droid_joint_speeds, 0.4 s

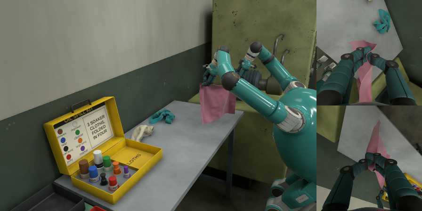R joints 139 73 -58 116 106 -105 -52, 435 -146 1169, 46 4 -89, -58 77 -27, 0, tips 0 0 143, 12 -1 145, -12 5 147. L joints 147 50 -80 82 -84 93 27, 582 51 1173, 48 -1 -88, 70 -60 39, 0, tips 0 -1 142, 12 -3 148, -12 -4 148. Torso joints 386. Base. Camera -3 1491 1643, 51 -78 -37, -85 -53 -6

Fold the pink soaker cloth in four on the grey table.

[0.08, 0.00, -0.08, 0.04, 0.06, 0.02, 0.52, 1.00, 0.000, 0.000, 0.000, 0.000, 0.000, 0.000, 0.000, 0.000, 0.000, -0.02, -0.29, -0.03, -0.41, -0.10, -0.05, -0.61, 1.00, 0.000, 0.000, 0.000, 0.000, 0.000, 0.000, 0.000, 0.000, 0.000, 0.001, 0.000, 0.000, 0.000]
